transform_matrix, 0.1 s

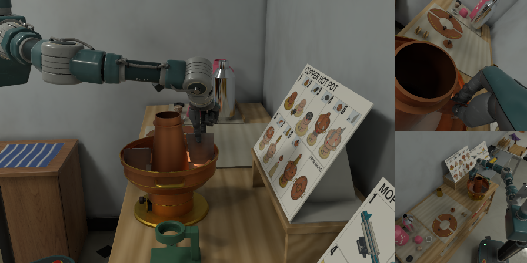R 412 -608 221, 1 1 -100, 66 75 2, 0, tips 15 38 124, 24 49 125, 6 53 125, -10 43 56, -22 42 51. Base. Camera -171 -1500 623, 51 79 -34, 84 -55 -1
matrix: -0.753 0.658 0.014 0.412 0.658 0.753 0.012 -0.608 -0.003 0.018 -1.000 0.221; gripper: 0.000; thumb: 0.015 0.038 0.124; index: 0.024 0.049 0.125; middle: 0.006 0.053 0.125; ring: -0.010 0.043 0.056; little: -0.022 0.042 0.051
base: 0.000 0.000 0.000

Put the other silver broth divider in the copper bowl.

matrix: -0.753 0.658 0.014 0.412 0.658 0.753 0.011 -0.609 -0.004 0.017 -1.000 0.214; thumb: 0.020 0.057 0.116; index: 0.022 0.043 0.123; middle: 0.005 0.047 0.121; ring: -0.010 0.044 0.055
